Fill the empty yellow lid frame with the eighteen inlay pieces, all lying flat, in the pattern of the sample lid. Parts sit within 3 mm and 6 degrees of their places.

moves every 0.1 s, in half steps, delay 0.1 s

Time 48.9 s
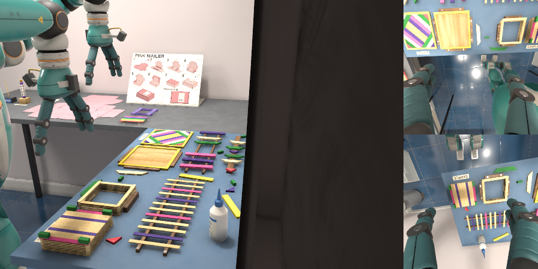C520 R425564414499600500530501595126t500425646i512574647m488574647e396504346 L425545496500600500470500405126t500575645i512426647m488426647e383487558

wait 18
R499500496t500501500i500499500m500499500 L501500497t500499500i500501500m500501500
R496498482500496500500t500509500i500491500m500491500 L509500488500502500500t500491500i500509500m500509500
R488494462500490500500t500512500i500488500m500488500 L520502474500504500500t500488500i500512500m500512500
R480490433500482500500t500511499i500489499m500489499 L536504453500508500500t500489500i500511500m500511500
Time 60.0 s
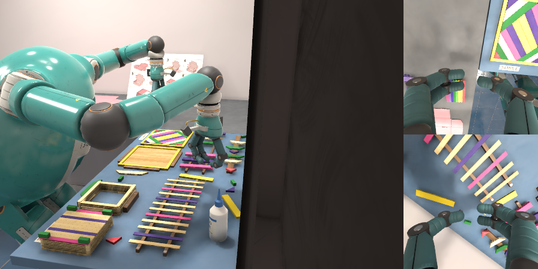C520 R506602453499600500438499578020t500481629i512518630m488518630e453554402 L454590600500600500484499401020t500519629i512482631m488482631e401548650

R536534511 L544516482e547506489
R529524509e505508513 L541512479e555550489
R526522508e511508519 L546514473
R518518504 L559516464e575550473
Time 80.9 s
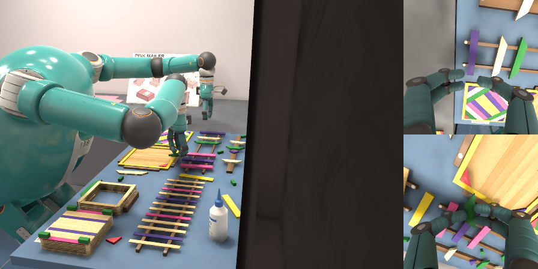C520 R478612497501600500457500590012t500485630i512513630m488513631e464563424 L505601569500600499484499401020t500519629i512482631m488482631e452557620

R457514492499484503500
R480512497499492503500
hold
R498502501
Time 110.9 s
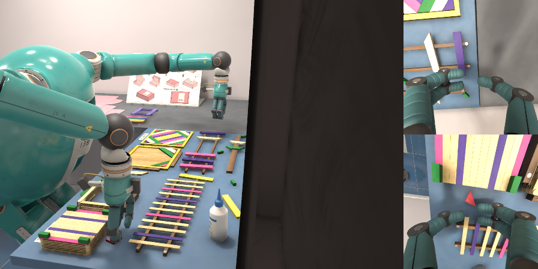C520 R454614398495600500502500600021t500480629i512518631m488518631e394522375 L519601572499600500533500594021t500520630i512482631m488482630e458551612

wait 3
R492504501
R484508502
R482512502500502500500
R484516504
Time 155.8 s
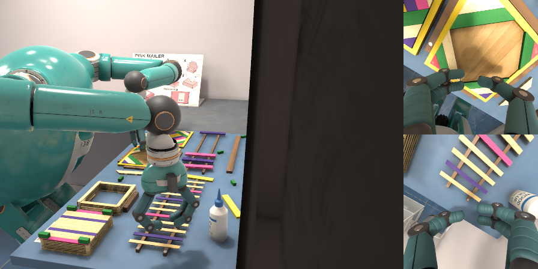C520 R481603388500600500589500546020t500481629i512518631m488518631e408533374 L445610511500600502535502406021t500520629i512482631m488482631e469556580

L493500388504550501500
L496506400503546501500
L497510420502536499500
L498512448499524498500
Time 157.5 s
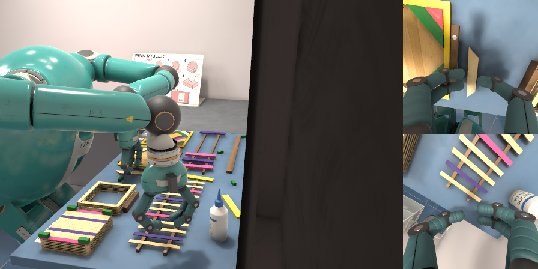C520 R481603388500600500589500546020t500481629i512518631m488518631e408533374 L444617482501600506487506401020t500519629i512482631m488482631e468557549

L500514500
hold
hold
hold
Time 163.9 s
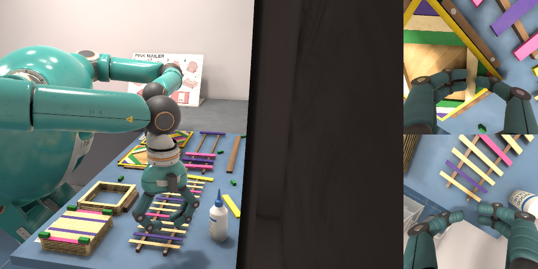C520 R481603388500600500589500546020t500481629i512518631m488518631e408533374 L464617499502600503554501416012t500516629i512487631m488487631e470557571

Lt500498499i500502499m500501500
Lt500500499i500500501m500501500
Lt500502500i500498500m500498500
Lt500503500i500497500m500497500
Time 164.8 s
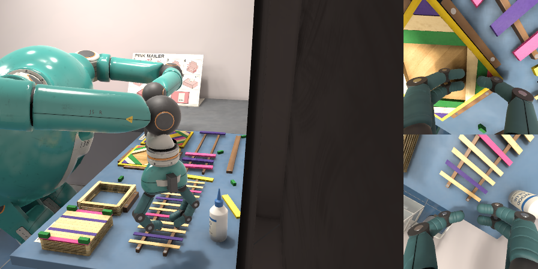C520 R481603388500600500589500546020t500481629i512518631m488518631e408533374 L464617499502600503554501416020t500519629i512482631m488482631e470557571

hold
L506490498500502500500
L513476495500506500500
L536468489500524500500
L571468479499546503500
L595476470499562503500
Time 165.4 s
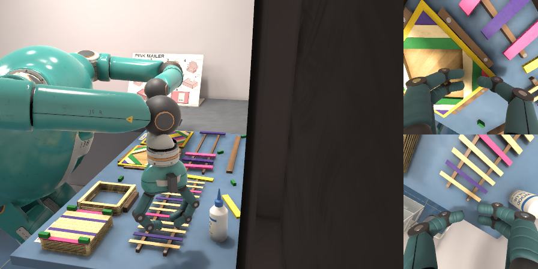C520 R481603388500600500589500546020t500481629i512518631m488518631e408533374 L467613497503600502547501412020t500519629i512482631m488482631e470555571

L605488466499570503500
L595500470499564503500
L577510477498552501500
L551514484500536500500
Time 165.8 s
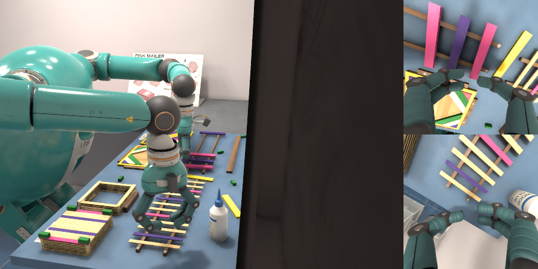C520 R481603388500600500589500546020t500481629i512518631m488518631e408533374 L488610491500600501503501400020t500519629i512482631m488482631e470552563

L526512490500520500500
L509508497
hold
L500502500499500498500
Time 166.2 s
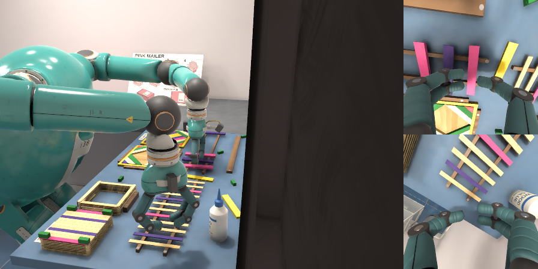C520 R481603388500600500589500546020t500481629i512518631m488518631e408533374 L495612488500600501485500401020t500519629i512482631m488482631e470553558

L500500500
hold
hold
L500506500
L500514500500502500500
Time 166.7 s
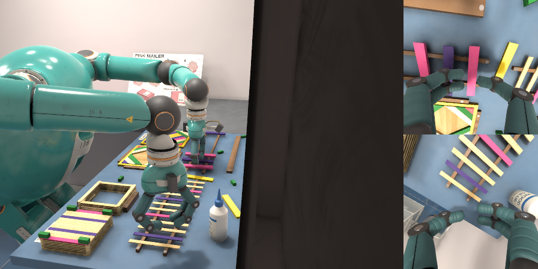C520 R481603388500600500589500546020t500481629i512518631m488518631e408533374 L495612488500600500485500401020t500519629i512482631m488482631e470553559

L500518500
L500518500
L500512500
L499506498
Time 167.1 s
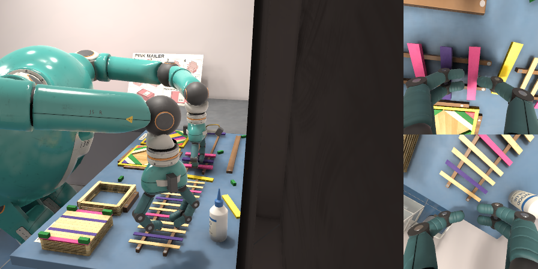C520 R481603388500600500589500546020t500481629i512518631m488518631e408533374 L495615489500600500484500401020t500519629i512482631m488482631e470555559

L499504498
L500502500
hold
hold
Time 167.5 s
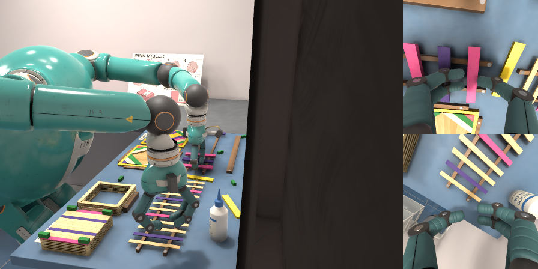C520 R481603388500600500589500546020t500481629i512518631m488518631e408533374 L495616488500600500484500401020t500519629i512482631m488482631e470555558

Lt500494501i500506500m500505500
hold
Lt500495500i500506500m500505500
Lt500497500i500506500m500505500
Lt500500498i500502498m500501499
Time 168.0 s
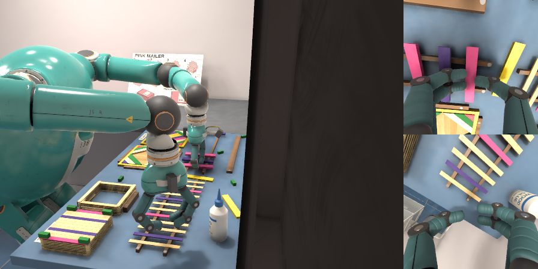C520 R481603388500600500589500546020t500481629i512518631m488518631e408533374 L495616488500600500484500401012t500515630i512486632m488486631e470555558

Lt500498497i500503497m500503498
L496492501500496500500t500497497m500502498
L487476505500492500500t500496498i500503499m500503499
L459466517500476500500
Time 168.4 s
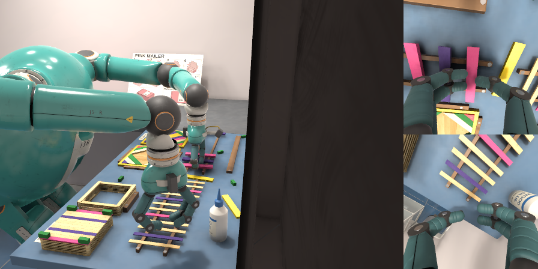C520 R481604388500600500589500546020t500481629i512518631m488518631e408533374 L495616489500600500485500401012t500516630i512487631m488487631e470555559

L420466533500450500500
L395480546500434500500
L386496550501428502500
L395510546501434502500
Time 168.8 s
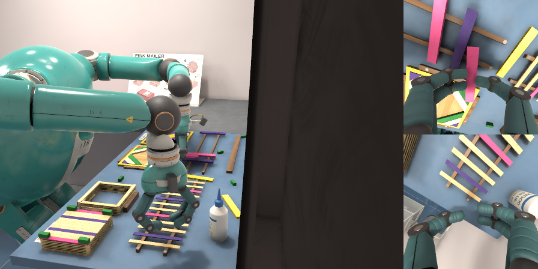C520 R481603388500600500589500546020t500481629i512518631m488518631e408533374 L480609495501600500517500401011t500515630i512487631m488487631e471552569

L417518536501448502500
L443522525501464502500
L472518512501482502500
L491512503
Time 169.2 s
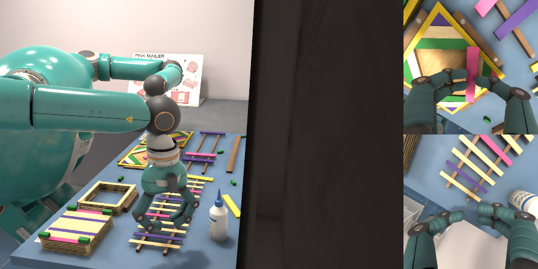C520 R480603388500600500589500546020t500481629i512518631m488518631e408533374 L462612503501600500553500415011t500515630i512487631m488487631e470556577

hold
hold
hold
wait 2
L499502498501500497500
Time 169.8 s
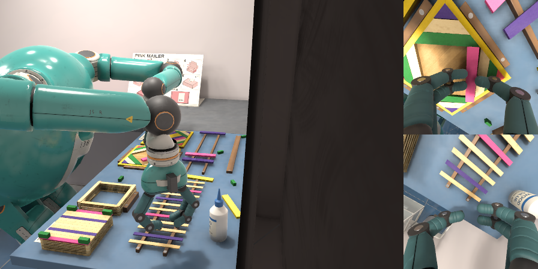C520 R481603388500600500589500546020t500481629i512518631m488518631e408533374 L461614503500600501555501417011t500515630i512487631m488487631e470557577

L499506498502500495500
L499510498502500495500
L500512500502500495500
L497508499
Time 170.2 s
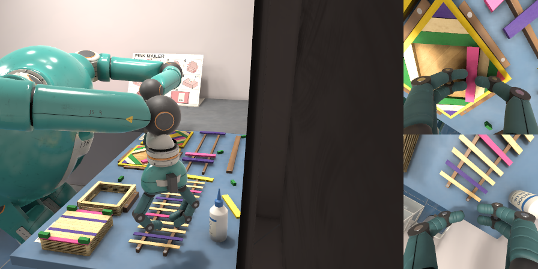C520 R481603388500600500589500546020t500481629i512518631m488518631e408533374 L461615503503600502555500417011t500515630i512487631m488487631e470557576

L497504497500500500500
L497504497498500505500
L499504498495500508500
L504502499
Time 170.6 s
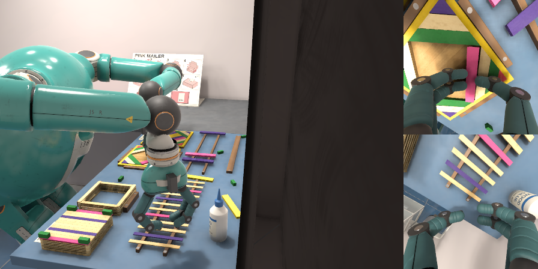C520 R481603388500600500589500546020t500481629i512518631m488518631e408533374 L461617503501600501555500417011t500515630i512487631m488487631e470558575

L505502496
hold
hold
hold
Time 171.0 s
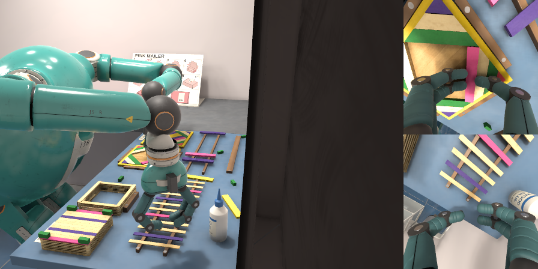C520 R481603388500600500589500546020t500481629i512518631m488518631e408533374 L461617502500600500555500417011t500515630i512487631m488486631e470558576

Lt500498499i500502499m500502499
Lt500500499i500501500m500501500
Lt500502500i500498500m500498500
Lt500503500i500497500m500497500
Lt500505501i500495500m500495500
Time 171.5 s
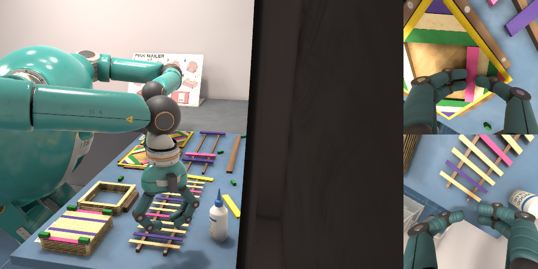C520 R481603388500600500589500546020t500481629i512518631m488518631e408533374 L461617502500600500555500417013t500516629i512486631m488486631e470558576

Lt500503500
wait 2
Li500500499m500500499
L500498500
L504490501500504500500
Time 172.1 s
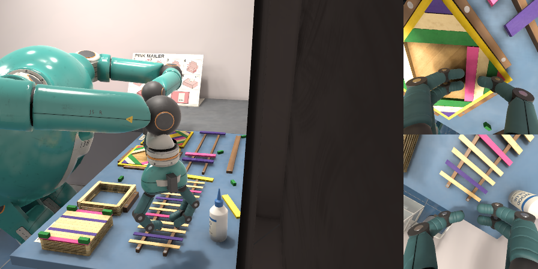C520 R481603388500600500589500546020t500481629i512518631m488518631e408533374 L461617502500600500555500417021t500520629i512482631m488481631e470558576

L515476499500510500500
L542468498500526500500
L582468496500552500500
L607476495500570500500
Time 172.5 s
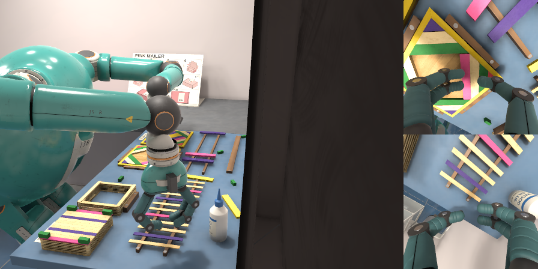C520 R480603388500600500589500546020t500481629i512518631m488518631e408533374 L468612502500600500542500409021t500520629i512482631m488482631e470556576

L619488495500576500500
L607500495502570499500
L584510497501556497500
L556512497499540498500
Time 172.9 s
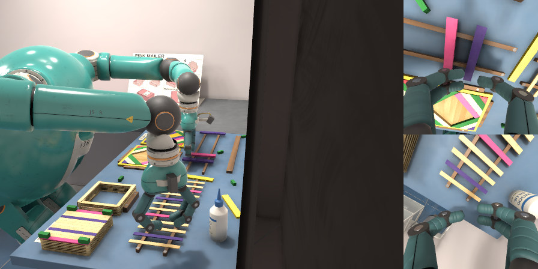C520 R481603388500600500589500546020t500481629i512518631m488518631e408533374 L491610501500600501492501400021t500520629i512482631m488482631e470552573

L529512498499522498500
L510508498
L503504501
L500502500500500500500
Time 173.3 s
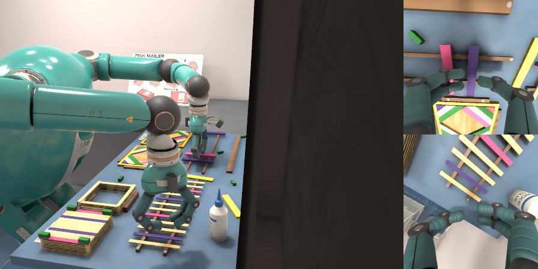C520 R481603388500600500589500546020t500481629i512518631m488518631e408533374 L497612500500600500478500402021t500520629i512482631m488482631e470553570

L500500500
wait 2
L500508500
L501514502500502500500
L501520502
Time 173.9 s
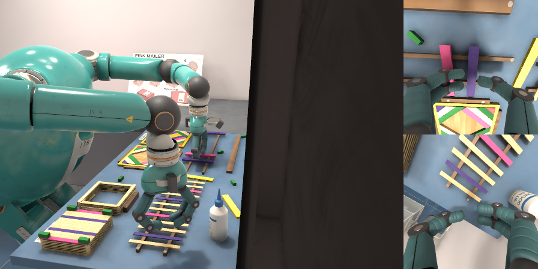C520 R481603388500600500589500546020t500481629i512518631m488518631e408533374 L497613500500600500478500402021t500520629i512482631m488482631e470553570

L500518500
L499514498
L500508500
hold
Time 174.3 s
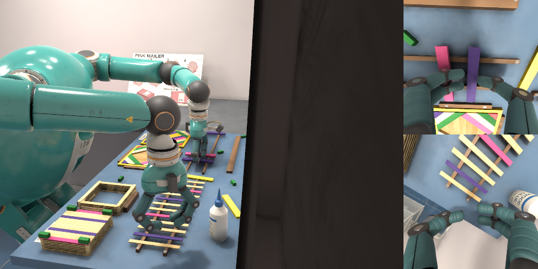C520 R481603388500600500589500546020t500481629i512518631m488518631e408533374 L497616500500600500477500403021t500520629i512482631m488482631e470555570

L500502500
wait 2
Lt500495500i500505500m500505500
hold
Lt500495500i500505500m500505500
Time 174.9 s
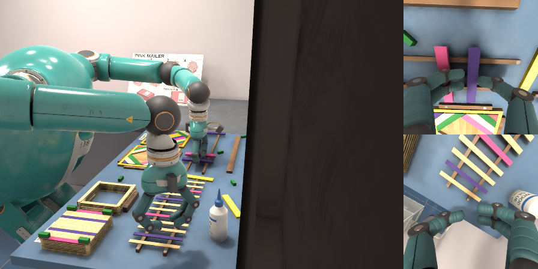C520 R481603388500600500589500546020t500481629i512518631m488518631e408533374 L497617500500600500477500403019t500519630i512483631m488482631e470555570

Lt500497500i500505500m500505500
Lt500502500i500501500m500501500
Lt500500498i500502498m500502498
Lt500498498i500502498
hold
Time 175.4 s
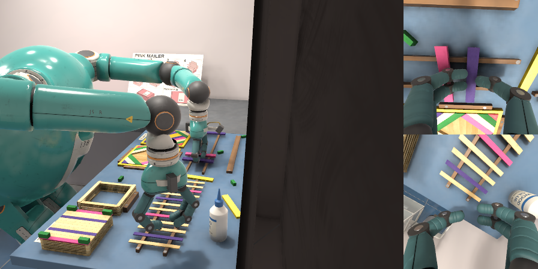C520 R481603388500600500589500546020t500481629i512518631m488518631e408533374 L497616500500600500477500403012t500516629i512487631m488487631e470555570

L496494501500498500500t500496499i500503500m500502500
L491480503500494500500
L470468505500480500500i500503499m500503499
L438466510500462500500
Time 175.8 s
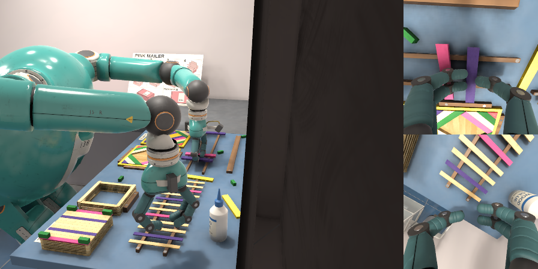C520 R481603388500600500589500546020t500481629i512518631m488518631e408533374 L496615501500600500479500402012t500516630i512487631m488487631e470555571

L414474514500448500500
L406486517500442500500
L404500516500440500500
L404508516501440502500
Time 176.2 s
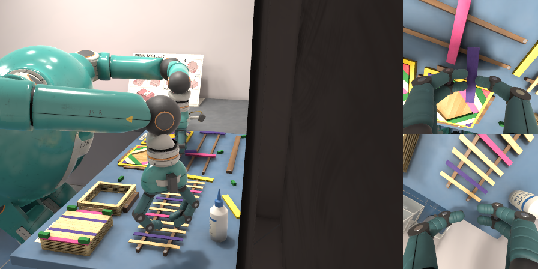C520 R481603388500600500589500546020t500481629i512518631m488518631e408533374 L480609503501600500514500401012t500516630i512487631m488487631e470553577

L414514514501446502500
L434518511501458502500e498510507
L456518507501472502500
L480514503501486502500
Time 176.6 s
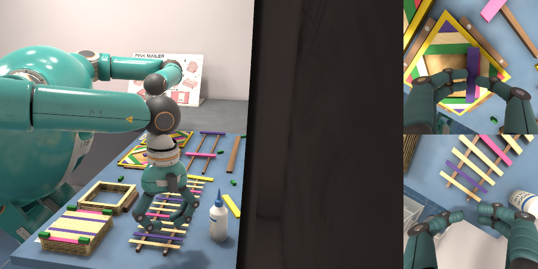C520 R481603388500600500589500546020t500481629i512518631m488518631e408533374 L461612506501600501550500413012t500516630i512487631m488487631e469555580

L494508500
L500504500500498500500
hold
L500500500
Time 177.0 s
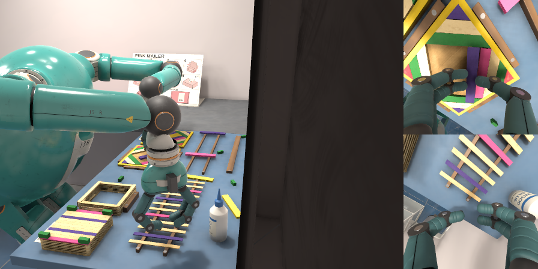C520 R481603388500600500589500546020t500481629i512518631m488518631e408533374 L459614507500600501556501417012t500516630i512487631m488487631e469556580

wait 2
L500504500501502497500
L502506499502502495500
L502510499502502495500
L500510500501500496500
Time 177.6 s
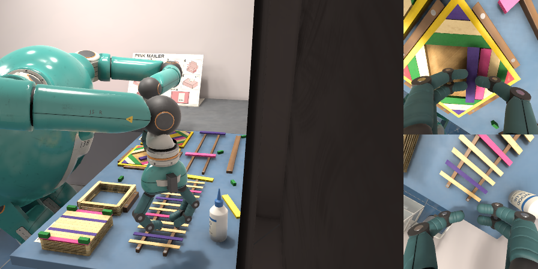C520 R481603388500600500589500546020t500481629i512518631m488518631e408533374 L459615507502600502555500416012t500516630i512487631m488487631e469556580

L495508498
L494504496500500500500
L497504497498500505500
L500504500495500508500
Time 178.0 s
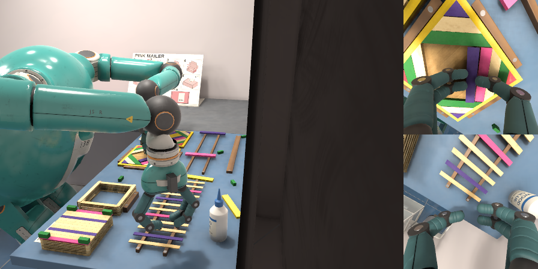C520 R481603388500600500589500546020t500481629i512518631m488518631e408533374 L458616506504600502555500416012t500516630i512487631m488487631e469557579

L504502499
L505502496
hold
hold
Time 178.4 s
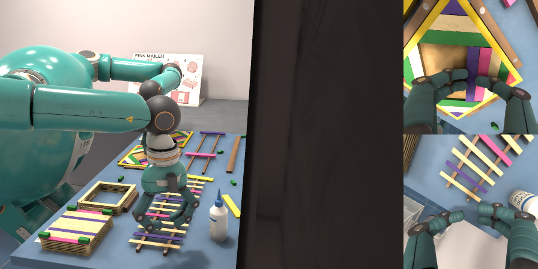C520 R481603388500600500589500546020t500481629i512518631m488518631e408533374 L459617506500600499555500416012t500516630i512487631m488487631e469558580

hold
Lt500498499i500502499m500502500
Lt500501500i500501500m500501500
L500500500t500502500i500498500m500498500
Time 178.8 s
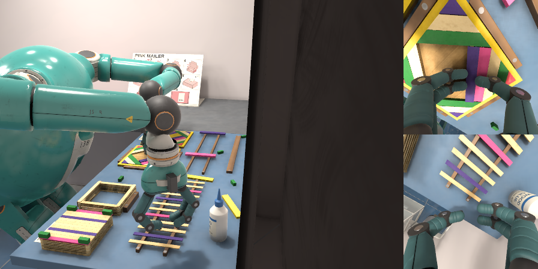C520 R481603388500600500589500546020t500481629i512518631m488518631e408533374 L459617506500600499555499416012t500516630i512487631m488487631e469558580

Lt500503500i500497500m500497500
Lt500504500i500495500m500496500
hold
Li500498500
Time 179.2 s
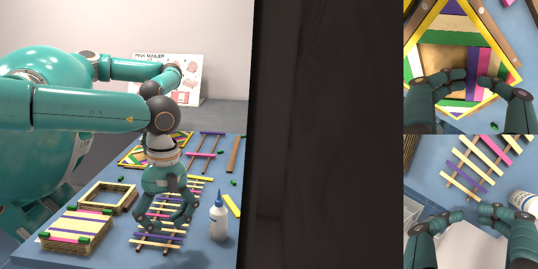C520 R481603388500600500589500546020t500481629i512518631m488518631e408533374 L459617506500600499555499416018t500519629i512484631m488484631e469558580

Li500498500m500499500
hold
Lt500499500i500500499
L504492501500502500500
L513480502500506500500
L536472504500518500500
L565470510501536502500
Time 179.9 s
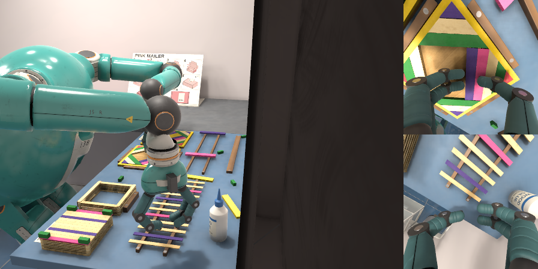C520 R481603388500600500589500546020t500481629i512518631m488518631e408533374 L461614506500600500552500415020t500519629i512482630m488482631e469556581

L590472514500548500500
L597482514500552500500
L599494515502554499500
L599502515501554497500
